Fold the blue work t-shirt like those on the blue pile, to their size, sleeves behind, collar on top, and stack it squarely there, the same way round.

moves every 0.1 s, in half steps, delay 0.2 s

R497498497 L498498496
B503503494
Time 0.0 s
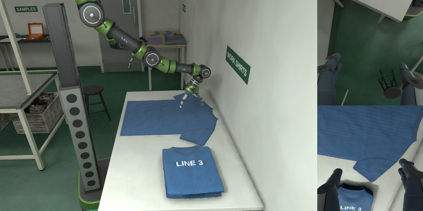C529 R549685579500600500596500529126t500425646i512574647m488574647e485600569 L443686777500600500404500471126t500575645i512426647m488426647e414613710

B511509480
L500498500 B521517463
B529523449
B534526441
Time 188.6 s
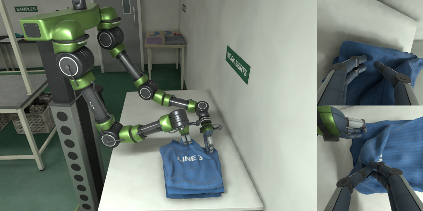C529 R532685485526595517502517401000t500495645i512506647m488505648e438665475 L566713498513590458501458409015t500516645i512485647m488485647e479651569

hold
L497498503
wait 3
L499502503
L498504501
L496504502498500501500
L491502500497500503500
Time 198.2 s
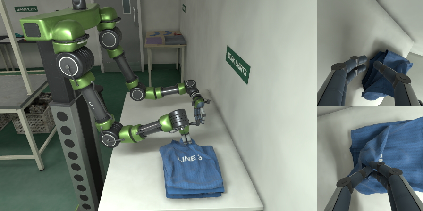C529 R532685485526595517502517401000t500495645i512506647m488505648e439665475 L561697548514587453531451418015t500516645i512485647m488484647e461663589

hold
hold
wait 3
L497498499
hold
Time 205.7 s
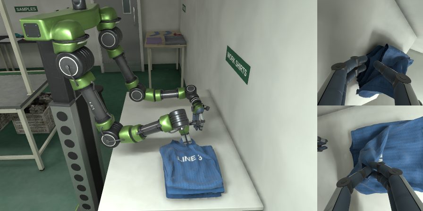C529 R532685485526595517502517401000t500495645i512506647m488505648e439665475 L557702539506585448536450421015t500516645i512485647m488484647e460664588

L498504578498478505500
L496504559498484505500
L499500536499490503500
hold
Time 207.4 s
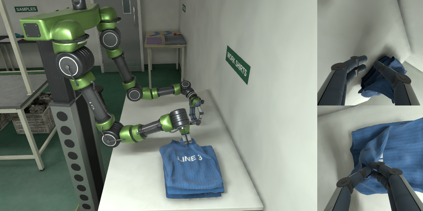C529 R533685486526595517502517401000t500495645i512506647m488505648e439665475 L557703560511584447554450432015t500516645i512485647m488484647e455666593

R536494536489500501500
R535498539487500501500
R538500540486500502500
R538506540486500502500
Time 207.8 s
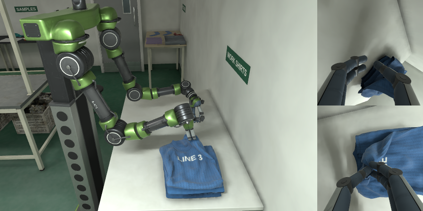C529 R539683492525596513501513401000t500495645i512506647m488505648e445663477 L557703560511584447554450432015t500516645i512485647m488484647e455666593

R537508538484500503500
R537510538484500503500
R535512537485500505500
R535516537485500505500
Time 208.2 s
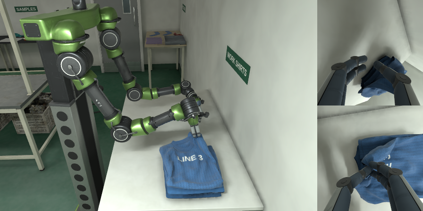C529 R546684498524597504501504400000t500495645i512506647m488505648e451660480 L557703560511584447554450432015t500516645i512485647m488484647e455666593

R533522533483500506500
R531526534483500506500
R530530532482500504500
R529534531482500504500
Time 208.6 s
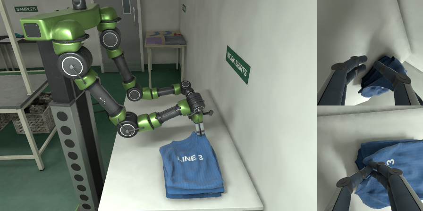C529 R552687504520598495501495400000t500495645i512506647m488505648e458657484 L557703560511584447554450432015t500516645i512485647m488484647e455666593

R526536528482500504500
R525538526483500506500
R522540525483502506500
R521542521485502505500
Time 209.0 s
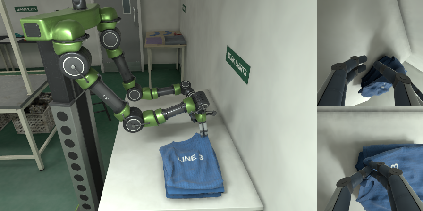C529 R558693510517597484502484401000t500495645i512506647m488505648e464653488 L557703560511584447554450432015t500516645i512485647m488484647e455666593

R517546518485502505500
R511548515486500504500
R508548512488500503500
R504546509491500504500
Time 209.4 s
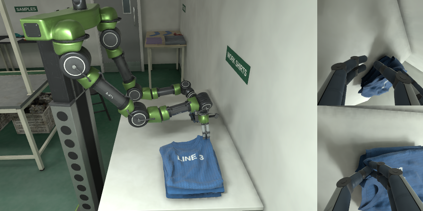C529 R561701513513596475501474403000t500495645i512506647m488505648e469648493 L557703560511584447554450432015t500516645i512485647m488484647e455666593

R503542507493502503500
R501536502493502503500
R500526500
R497516499
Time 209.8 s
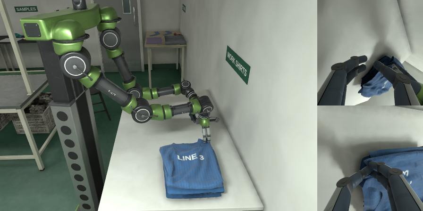C529 R563709515510594468502468405000t500495645i512506647m488505648e473644496 L557703560511584447554450432015t500516645i512485647m488484647e455666593

hold
hold
hold
hold
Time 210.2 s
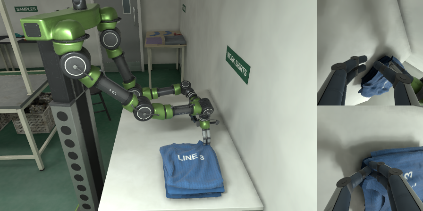C529 R563713515509594466502466406000t500495645i512506647m488505648e475643497 L557703560511584447554450432015t500516645i512485647m488484647e455666593

hold
R499498503t500525484i500481490m500479488
R498498505t500495500i500510501m500509500
R497498508t500461504i500542503m500541503
R497498508t500444501i500552501m500557499
R497496508t500449499i500545499m500551497
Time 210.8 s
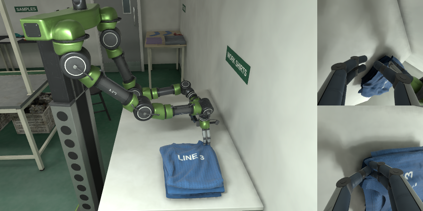C529 R563713516509594466502466406000t500494645i512509647m488508647e475642497 L557703560511584447554450432015t500516645i512485647m488484647e455666593

R499496507t500469496i500528496m500529496
R497496508t500487497m500511497
R497498508m500503499
R496498506i500502499
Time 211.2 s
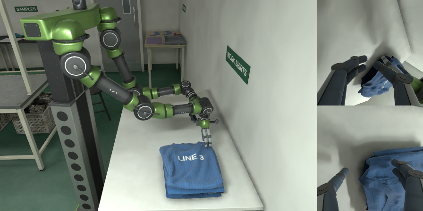C529 R563713517509594466502466406105t500439646i512559648m488562647e475642498 L557703560511584447554450432015t500516645i512485647m488484647e455666593

R496498506
R496498506
R497496508
R498488505
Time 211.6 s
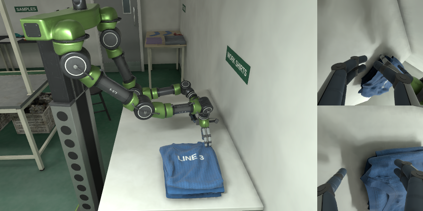C529 R563713519509594466502466406110t500436645i512563647m488563647e475642498 L557703560511584447554450432015t500516645i512485647m488484647e455666593

R497480503
R498466501
R496454502
R496444500
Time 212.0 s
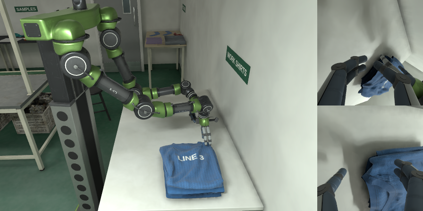C529 R563711520509594467502466406110t500436645i512563647m488563647e475641499 L557703560511584447554450432015t500516645i512485647m488484647e455666593

R493440494503498497500
R490436483508498494500
R483432468512498492500
R476426454516498491500
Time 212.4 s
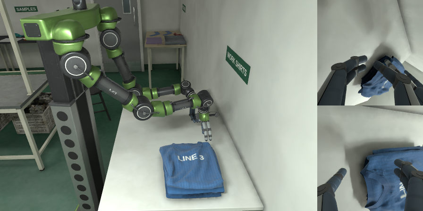C529 R563702520511594467502467406110t500436645i512563646m488563647e474643499 L557703560511584447554450432015t500516645i512485647m488484647e455666593

R469424442516498491500
R465424433516498491500
R461424430516498491500
R459426431515498489500
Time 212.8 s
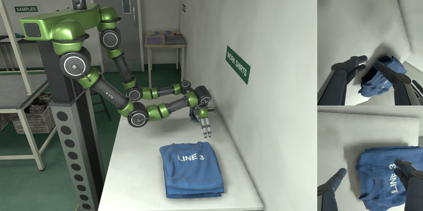C529 R559690513516596476501476403110t500436645i512563646m488563647e468649493 L557703560511584447554450432015t500516645i512485647m488484647e455666593

R458428433515498489500
R456430432515498489500
R454430433515498489500
R449432431515498489500
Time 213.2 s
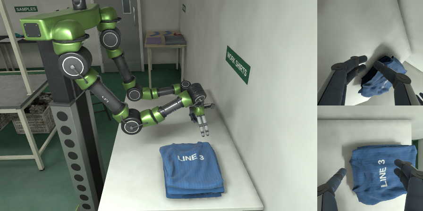C529 R553677501523596485501485401110t500436645i512563646m488563647e462655486 L557703560511584447554450432015t500516645i512485647m488484647e455666593

R446432430515500489500
R445436433514500492500
R447444436512500492500
R456454448510500493500
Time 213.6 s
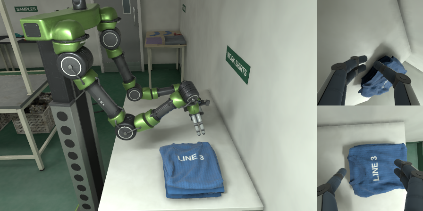C529 R545665490530595494501494400110t500436645i512563646m488563647e456658479 L557703560511584447554450432015t500516645i512485647m488484647e455666593

R466466460508500494500
R478480477
hold
hold
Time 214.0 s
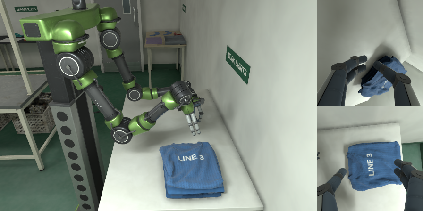C529 R538658481534594500501500400110t500436645i512563646m488563647e453659474 L557703560511584447554450432015t500516645i512485647m488484647e455666593

R497498499
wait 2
R483504506501500502500t500509500i500491500m500491500
R466512513500502504500t500512500i500488500m500488500
R445524525500504509500t500512500i500488500m500488500
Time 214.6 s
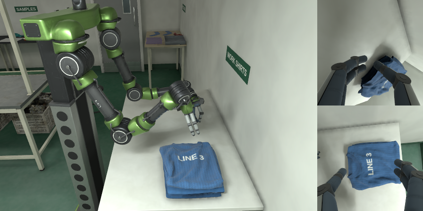C529 R537657480534594501501500400110t500436645i512563646m488563647e452660474 L557703560511584447554450432015t500516645i512485647m488484647e455666593

R429532533501506511500t500512500i500488500m500488500
R419538535501506513500t500512500i500488500m500488500
R418540533502506514500t500512500i500488500m500488500
R422542531500506515500t500512500i500488500m500488500
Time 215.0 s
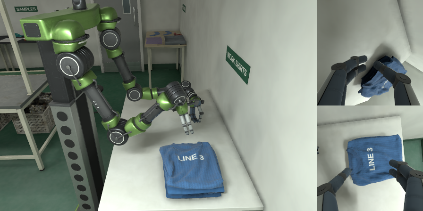C529 R530661484530595500500500400084t500449645i512550646m488550646e446662476 L557703560511584447554450432015t500516645i512485647m488484647e455666593

R424544531501506517500t500512500i500488500m500488500
R427546529500506515500t500512500i500488500m500488500
R432546529502508514500t500512500i500488500m500488500
R437548527502508514500t500512500i500488500m500488500
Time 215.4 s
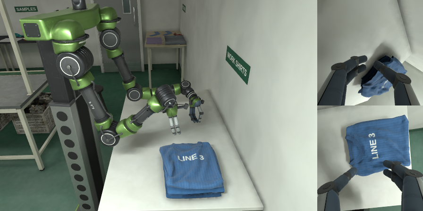C529 R516668489522598500496500400056t500463646i512536647m488536647e435666478 L557703560511584447554450432015t500516645i512485647m488484647e455666593

R441548525502506514500t500505500i500496500m500495500
R444550521500506515500t500509497i500493498m500493498
R447550520500506515500t500503500i500497500m500497500
R451552518502506514500t500507498i500495499m500495499
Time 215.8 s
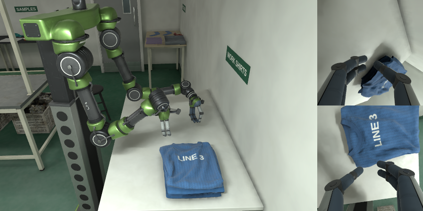C529 R505676494514599500491501400030t500476646i512523647m488523647e424669480 L557703560511584447554450432015t500516645i512485647m488484647e455666593

R453554517501506513500t500516494i500487496m500487496
R454556515501506511500t500501500i500499500m500499500
R456560514501504511500t500508497i500493498m500493498
R458562515501504511500t500492504i500505503m500505503
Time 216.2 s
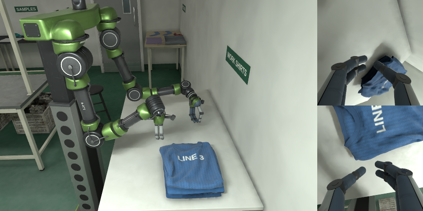C529 R497686497505600500488500401016t500485643i512517645m488517645e415670481 L557703560511584447554450432015t500516645i512485647m488484647e455666593

R462564513501504511500t500494503i500503502m500503502
R466562511500504509500
R471562509500504509500
R477560506500504509500
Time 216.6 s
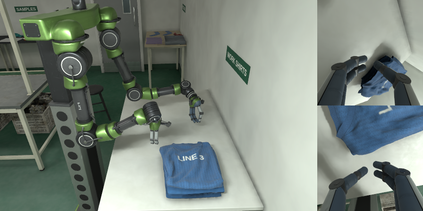C529 R489696500498600500485500401015t500484644i512516646m488516646e406670481 L557703560511584447554450432015t500516645i512485647m488484647e455666593

R485556505500502509500
R492552502501502506500
R498548501
R502542499
